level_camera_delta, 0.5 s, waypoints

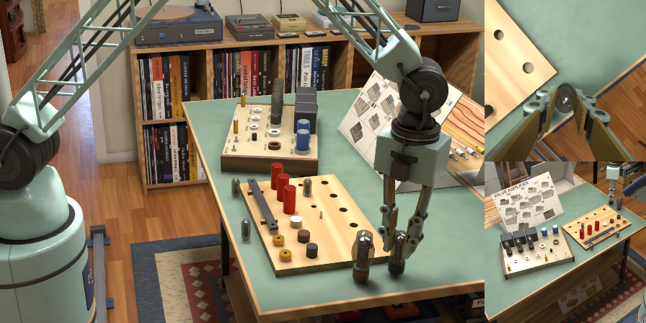R 321 726 1076, -1 100 0, 81 1 -59, 29. Camera 809, 0 45 89, 100 0 0

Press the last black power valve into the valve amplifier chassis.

R477447559500500500471
